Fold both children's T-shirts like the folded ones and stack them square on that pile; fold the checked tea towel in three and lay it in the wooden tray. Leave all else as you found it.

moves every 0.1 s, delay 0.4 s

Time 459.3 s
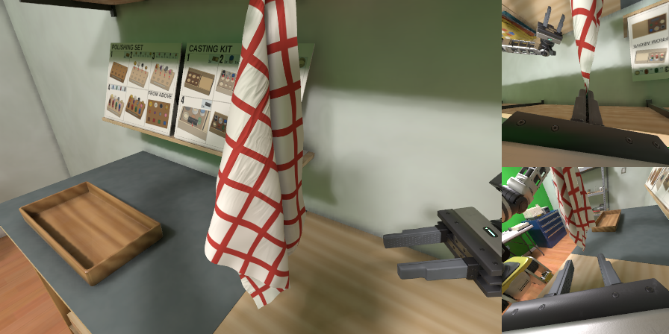C527 R551568314404527511511500599044e619552237 L509484319575550544462477590002e410500302 E524527

R505501502500496500500 L506501493500508499500e500501501
R504501502500496500500 L504501494500506500500
R503501501 L503500496500505500500
L502500498
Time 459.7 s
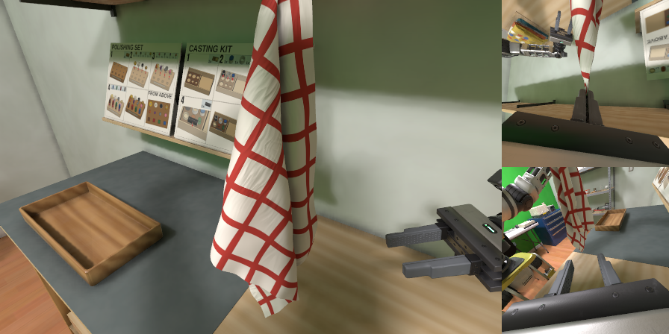C527 R553568315404527505505500600044e618553240 L512484315579550535473477594002e411501304 E524527

hold
hold
hold
hold
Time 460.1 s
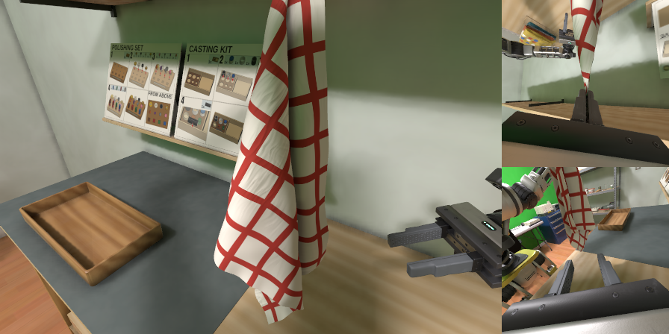C527 R554569316404527501501500600044e616553243 L513485313582550528481478596002e411501304 E524527

hold
hold
hold
hold
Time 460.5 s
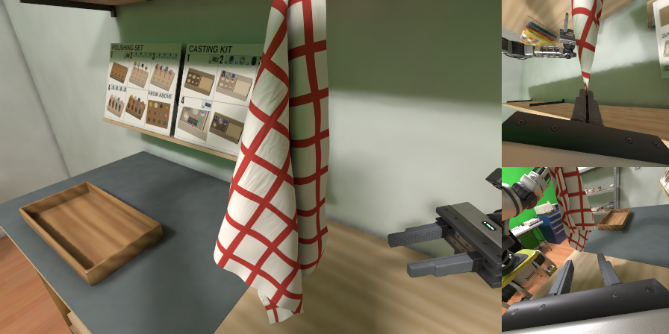C527 R554569316404527501501500600044e616553243 L513485313582549527481478596002e411502305 E524527

hold
hold
hold
hold
